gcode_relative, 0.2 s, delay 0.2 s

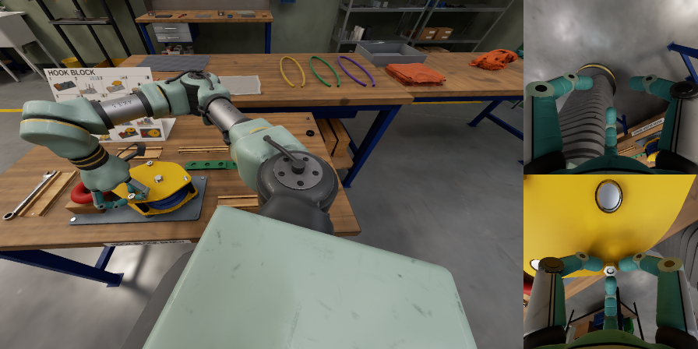R 474 -222 930, 0 0 -100, -66 75 0, 26, tips 0 -21 132, 18 11 133, -18 10 133. L 415 410 1054, 0 -1 -100, 100 9 0, 57, tips 0 36 138, 32 -18 138, -32 -18 138. Base. Head -73 50. Camera 48 -73 1355, 18 -61 -77, -96 -29 0

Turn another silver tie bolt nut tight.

T1 G91 G1 X-0.3 Y-0.4 Z-0.3 A0.0 B0.0 C23.7 S25.5
T2 G91 G1 X0.0 Y0.0 Z0.0 A0.0 B0.0 C0.0 S56.6
